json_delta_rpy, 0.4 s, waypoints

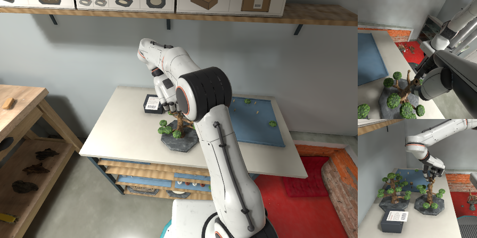R 560 171 227, 6 -16 -98, -86 -51 3, 7, tips 22 48 177, 22 88 178, 10 64 89, -14 61 79, -31 59 72. Base. Camera 20 160 786, 65 2 -76, 3 -100 0

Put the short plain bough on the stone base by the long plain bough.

{"arm": {"position": {"x": 0.6, "y": 0.2, "z": -12.1}, "rotation": {"roll": 0.4, "pitch": -0.3, "yaw": -0.6}, "grip": 0.00, "thumb": {"thumb_x": 0.7, "thumb_y": 12.2, "thumb_z": -3.2}, "index": {"index_x": 1.8, "index_y": -13.5, "index_z": -3.7}, "middle": {"middle_x": -0.1, "middle_y": -0.8, "middle_z": 0.1}, "ring": {"ring_x": -0.5, "ring_y": -0.2, "ring_z": 0.0}, "little": {"little_x": 0.7, "little_y": -0.3, "little_z": 0.9}}, "base": {"forward": 0.2, "left": 0.3, "turn_left": 0.0}}
